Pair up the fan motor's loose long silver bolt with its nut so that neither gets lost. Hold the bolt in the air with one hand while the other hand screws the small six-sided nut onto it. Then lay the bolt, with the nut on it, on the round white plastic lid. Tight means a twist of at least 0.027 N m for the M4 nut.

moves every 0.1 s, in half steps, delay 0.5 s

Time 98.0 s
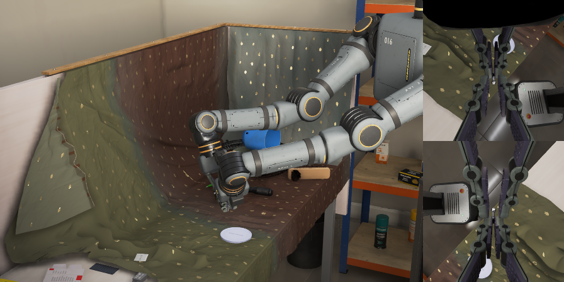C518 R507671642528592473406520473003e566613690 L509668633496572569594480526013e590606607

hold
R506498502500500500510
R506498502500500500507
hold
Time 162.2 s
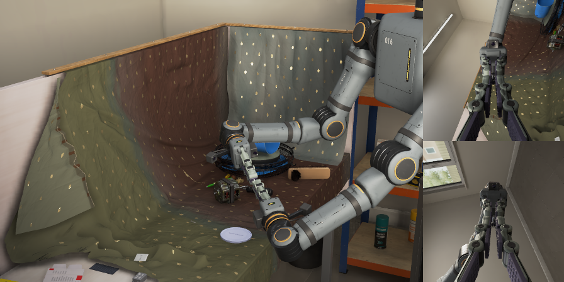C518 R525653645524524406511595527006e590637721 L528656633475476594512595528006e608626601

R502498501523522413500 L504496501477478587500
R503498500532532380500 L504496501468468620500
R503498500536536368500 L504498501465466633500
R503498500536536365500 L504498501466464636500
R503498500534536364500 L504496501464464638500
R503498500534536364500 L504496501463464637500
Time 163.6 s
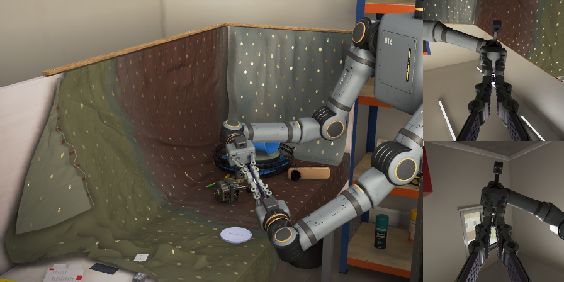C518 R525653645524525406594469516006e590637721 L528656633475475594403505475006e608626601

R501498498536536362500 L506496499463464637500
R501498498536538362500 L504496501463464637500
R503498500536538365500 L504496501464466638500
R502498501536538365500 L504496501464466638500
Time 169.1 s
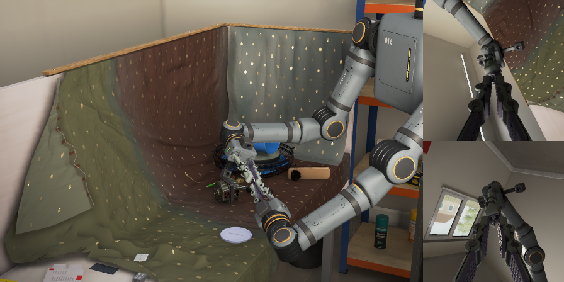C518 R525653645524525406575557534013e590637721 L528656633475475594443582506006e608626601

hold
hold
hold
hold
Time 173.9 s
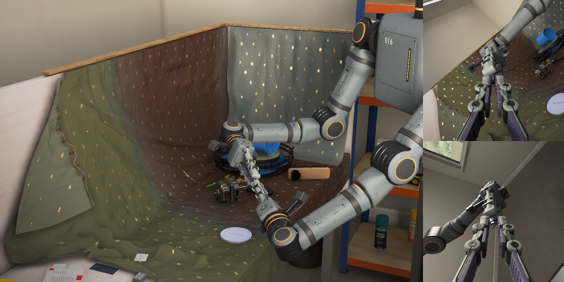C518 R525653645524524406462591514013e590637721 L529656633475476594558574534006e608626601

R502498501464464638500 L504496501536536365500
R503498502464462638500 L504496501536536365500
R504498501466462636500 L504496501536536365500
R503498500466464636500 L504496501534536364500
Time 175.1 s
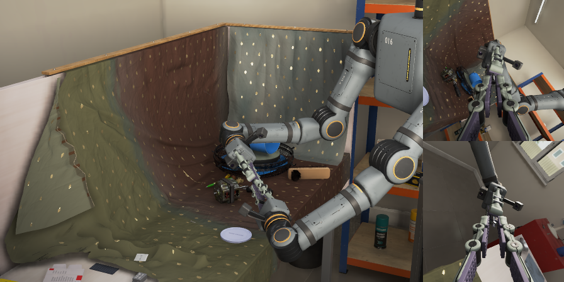C518 R525653645525525406453419466013e590637720 L528656633476475594526405482006e607625600

R503498500464464638500 L504496501537536363500
R503498500464464638500 L504496501536536362500
R502498501464464638500 L504496501537536363500
R503498500466464636500 L504496501534536364500
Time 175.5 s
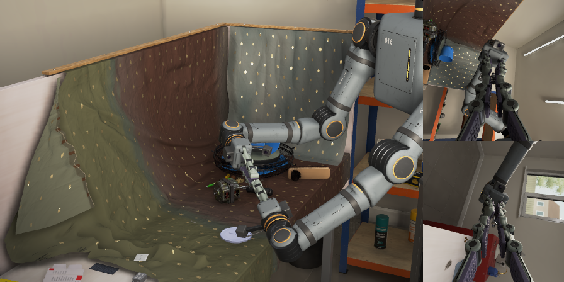C518 R525653645524525406530406482013e590637721 L528656633476475594450421466006e607625601

R502496501466464636500 L504498501536534365500
R503498500464464638500 L504498501534536364500
R503498500464464638500 L504498501537534363500
R503498500464464638500 L503496500536536362500
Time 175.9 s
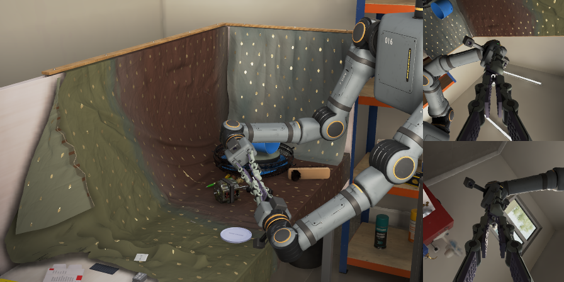C518 R525653645524525406588454510013e590637721 L528656633476475594405487472006e608625601

R503498500466464636500 L503496500536536362500
R502498501466464636500 L503496500537536363500
R502498501466464629487 L504496501534534371500
R502498501475474595500 L504496501525524408500
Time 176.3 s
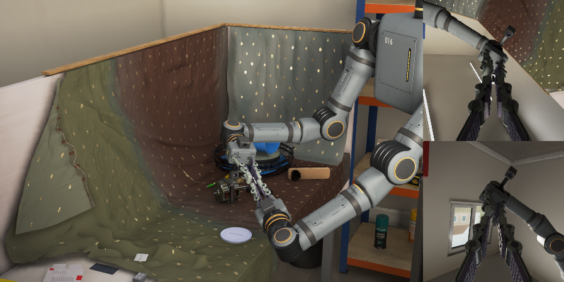C518 R525653645524525406590531531013e591637721 L529656633475475594421561495006e608626601

R503496500485486554500 L504496501513514449500
hold
hold
R503498500
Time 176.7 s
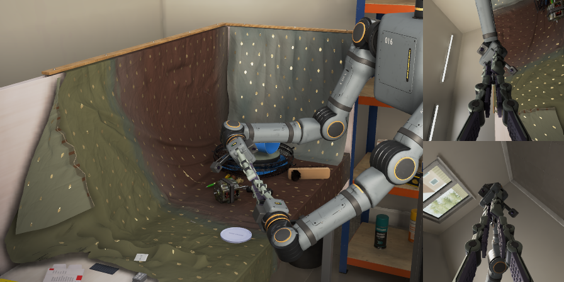C518 R525653645524525406535588532013e590637721 L528656633475475594487597522006e608626601

L504496501500500500500
hold
hold
hold
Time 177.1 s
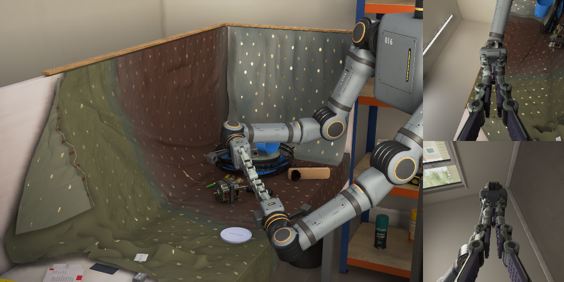C518 R525653645523524406511595528007e591637721 L529656633475476594511596528006e608626601

hold
R503498500512510459500 L503496502489488542500
R503498500523522416500 L503496502478478585500
R503498500532532380500 L502496501468468620500
R503498500535536367500 L503496500466466632500
R503498500534536364500 L504496501464464635500
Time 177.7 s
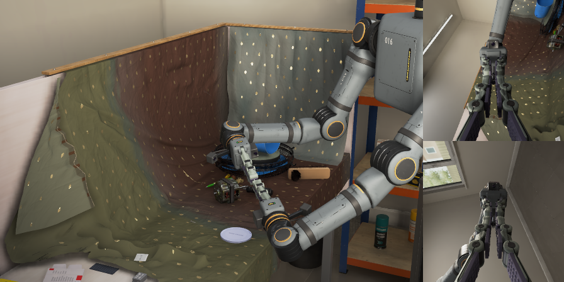C518 R525653645524524406511596527006e591637721 L529656633475476594511596527006e608626601

R503498500534536364500 L504496501466464636500
R503498500534536364500 L504498501463464637500
R503498500537536363500 L504498501464464638500
R503498500536536362500 L504496501463464637500
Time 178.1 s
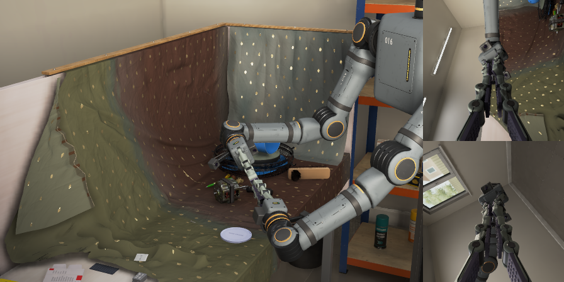C518 R525653645523525406554577534006e591637721 L528656633475476594465593515006e608626601

R503498500536536362500 L504496501464464635500
R503498500534536364500 L504496501464464635500
R503498500534536364500 L504496501463464637500
R503498500536536365500 L504496501464466638500
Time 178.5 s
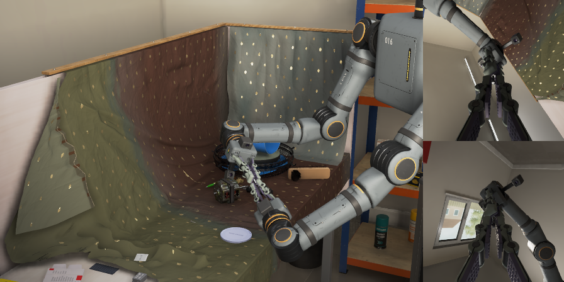C518 R525653645523525406596509526006e591637721 L528656633475475594410542487006e608626601

R502498501537536363500 L503496502463466637500
R502498501537536363500 L503496502464466638500
R502498501536536362500 L504496501463464637500
R503498500534538364500 L504496501464464638500
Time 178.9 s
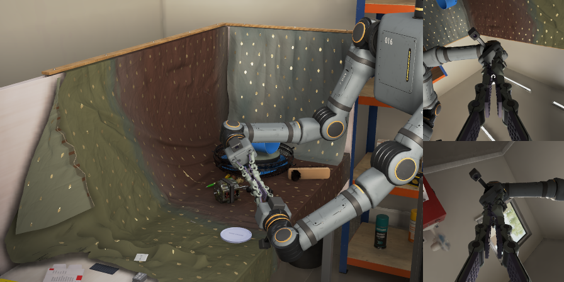C518 R525653645524525406576435502006e590637721 L529656633475475594412465467006e609626601

R503498500534536364500 L504496501466464636500
R503498500536536365500 L504496501466464636500
R503498500536536362500 L504496501463464637500
R501500498537536363500 L503496500463464637500
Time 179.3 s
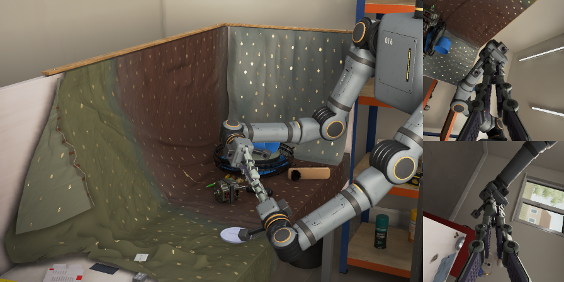C518 R525653645525526407508403476006e590637721 L528656633476475594470410468006e607625601

R503500500536538362500 L504496501463464637500
R503498500536538365500 L504496501464464638500
R503498500536538365500 L504496501464464638500
R503498500536536365500 L504496501466464636500
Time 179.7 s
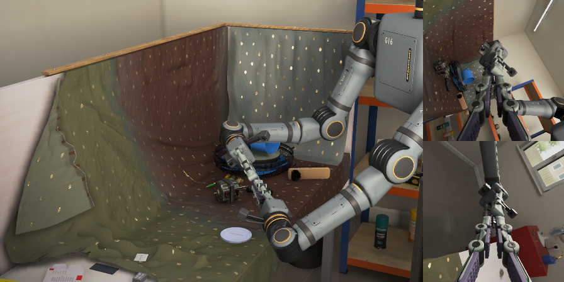C518 R525653645525525406435433465006e590637720 L528656633476475594547412489006e607625601

R503500500536536362500 L503496500464464635500
R503500500536536362500 L503496500464464635500
R503498500535534369500 L503496500465466631500
R503498500526526406500 L504496501475476595500
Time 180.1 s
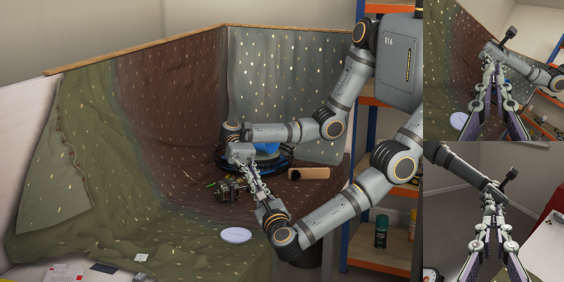C518 R525653645524524406403506476006e590637721 L528656633476476594594471517006e608626601

R503498500514514447510
R503498500505506481507 L504496501495494519500
hold
hold
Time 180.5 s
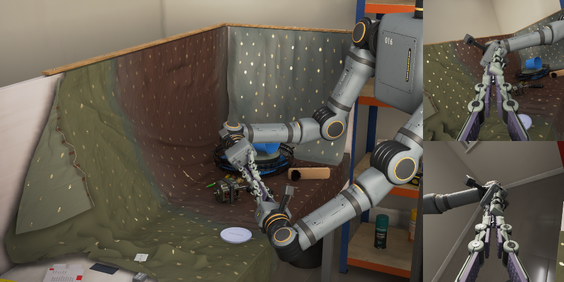C518 R525653645524524406434575502006e590637721 L528656633476476594582547533006e608626601

R502498501500500500500
hold
hold
hold
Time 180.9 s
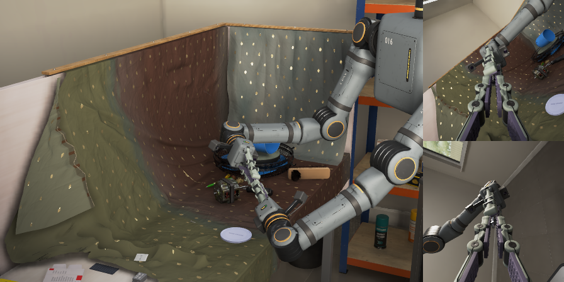C518 R525653644524524406462591514015e591637721 L529656633476476594559573534006e609626601

hold
hold
hold
R503498500489488542500 L503498500512512459500
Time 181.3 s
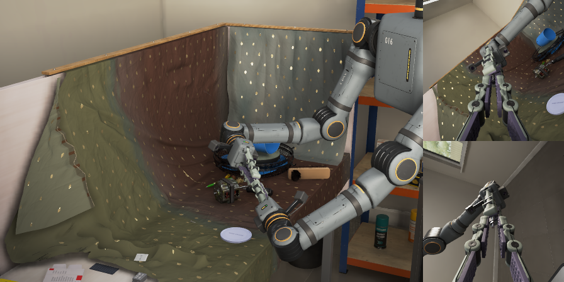C518 R525653645524524406462591514014e590637721 L529656633475476594559573534006e609627601

R503498500478476585500 L502498501523522416500
R503498500468468620500 L502496501532532380500
R503498500465464633500 L503496502534534368500
R504498501464464638500 L504496501535536367500
R504498501464464638500 L507496501536536365500
R503498500464464638500 L504494501536536365500
R502498501466464636500 L504496501537536363500
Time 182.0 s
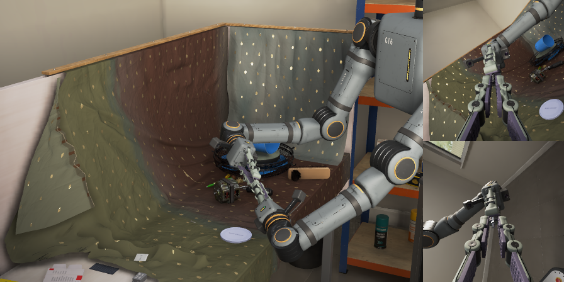C518 R525653645524524406439579505013e590637720 L528656633475475594578552534006e608625601

R502498501466464636500 L504496501537536363500
R503498500464464638500 L504496501537536363500
R503498500464462638500 L504496501536536365500
R503498500464462638500 L504496501536536365500
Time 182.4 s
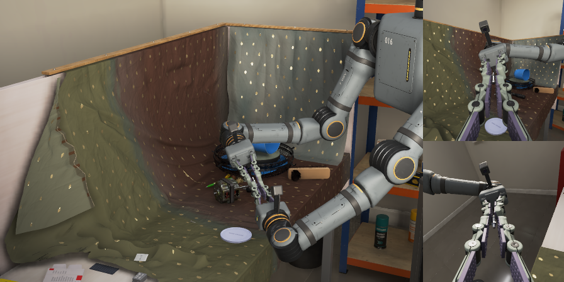C518 R526653645524525406403513478013e590637720 L528656633476476594596477519006e608625601

R503498500466462636500 L504496501536536365500
R502498501466464636500 L503496500534536364500
R502498501464464638500 L504496501536536362500
R502498501464464638500 L504496501537536363500
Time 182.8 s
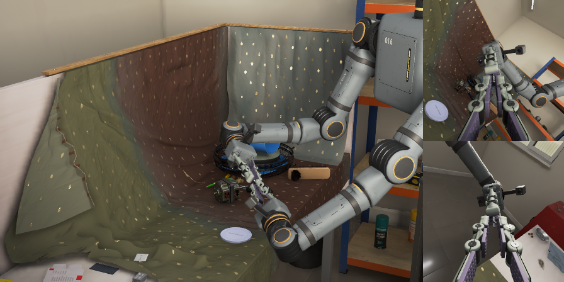C518 R525653645524525406429438465013e590637720 L528656633476475594553416491006e607625601

R503498500464464638500 L504498501537536363500
R503498500466464636500 L504496501536536365500
R503498500466464636500 L503496500536536365500
R503498500464462638500 L504496501534536364500
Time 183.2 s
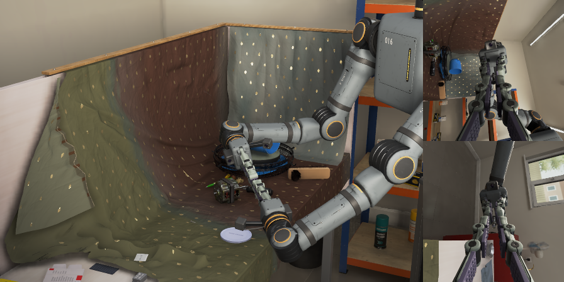C518 R525653645525525406501403474013e590637720 L528656633476475594477408470006e608625601

R503498500464462638500 L504496501536536362500
R503498500464462638500 L504496501536536362500
R503496500464464638500 L504496501537534363500
R502496501464464638500 L503496500536534365500
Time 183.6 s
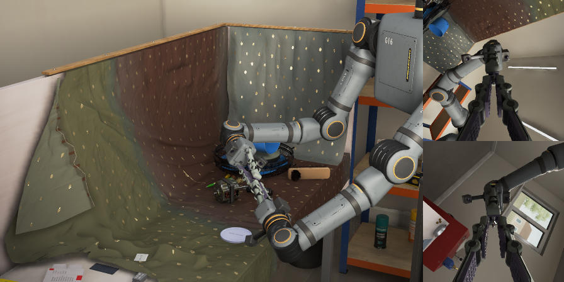C518 R525653645524526406572430499013e590637721 L528656633476475594415459467006e608625601

R502498501463464637500 L503498500536534365500
R502498501464464635500 L504498501536536365500
R503498500466464636500 L504498501537536363500
R503498500466466629487 L504496501534534371500
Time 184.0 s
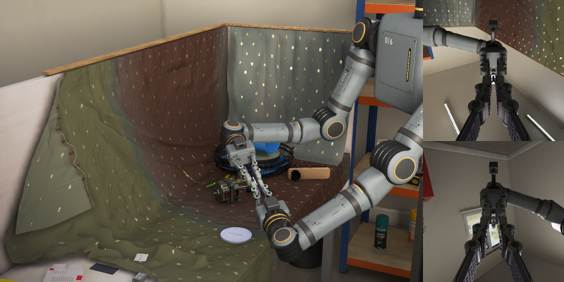C518 R526653644524525406597502525013e590637720 L528656633475476594408536485006e608626601

R503498500475476595500 L504496501524526406500
R503498500485486554500 L504496501514514447500
hold
hold
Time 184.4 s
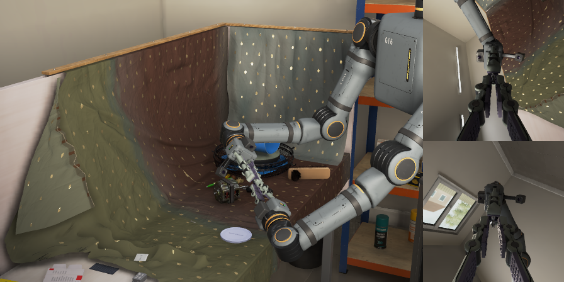C518 R525653645524525406560572534013e590637721 L528656633475476594459590513006e608626601

hold
hold
hold
hold
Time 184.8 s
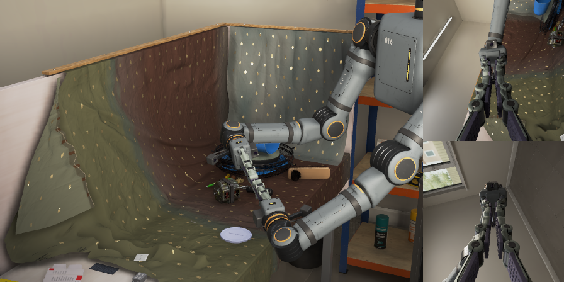C518 R525653644524524406512595528007e591637721 L528656633475476594510596527006e608626601

R502498501511512458500 L503496500489490542500
R502498501522522415500 L503496500477478587500
R502498501532532380500 L503496500468468620500
R504498501536534368500 L504496501464464632500
R504498501536536365500 L506496499464464635500
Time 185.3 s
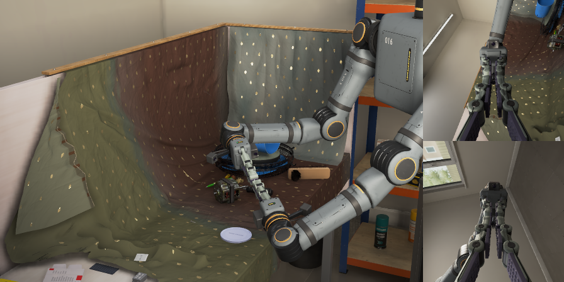C518 R525653644524524406511596527006e591637721 L528656633475476594511595528006e608626601

R504498501536536362500 L506496499463464637500
R503498500536536362500 L504498501466464636500
R502498501536536362500 L503498500466464636500
R502498501536536362500 L503496500466464636500
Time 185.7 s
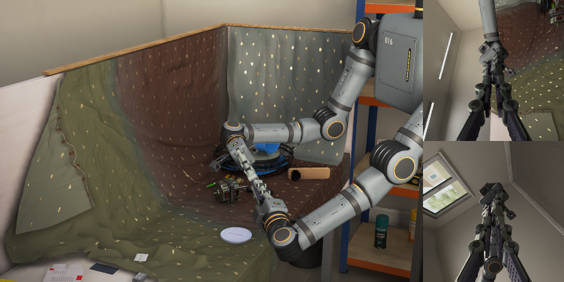C518 R525653644523525406562571534006e591637721 L528656633475476594456589512006e608626601

R502498501534536364500 L503496500463464637500
R503498500534536364500 L504496501463464637500
R504498501536536365500 L506496499463464637500
R503498500536536362500 L506496499463464637500
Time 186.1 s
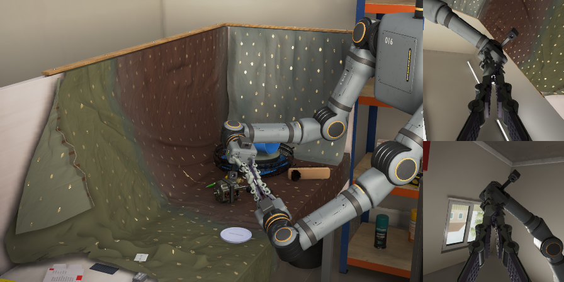C518 R526653644524525406597499524006e591637720 L529656633475475593407533484006e608626601

R503498500536536362500 L504496501463464637500
R502498501536536362500 L503496500463464637500
R502498501536536362500 L503496500464466638500
R502498501534536364500 L504496501464466638500
